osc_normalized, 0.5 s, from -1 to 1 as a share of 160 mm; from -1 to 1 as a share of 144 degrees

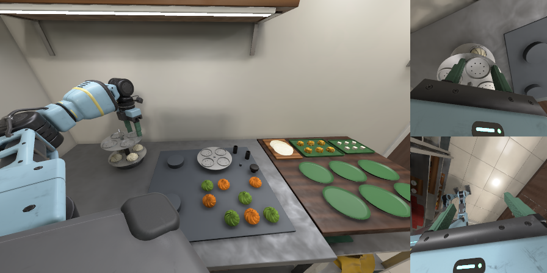R 314 -386 1153, 0 0 -100, 0 -100 0, 110. L 303 728 983, -2 -1 -100, 33 -94 1, 60. Base. Head 49 32. Camera 181 68 1312, 56 64 -52, 75 -66 0

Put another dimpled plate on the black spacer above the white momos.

[0.000, 0.000, 0.000, 0.000, 0.000, 0.000, -1.00, 0.001, 0.003, -0.251, 0.000, -0.001, 0.000, -0.27, 0.000, 0.000, 0.000, 0.000, 0.000]
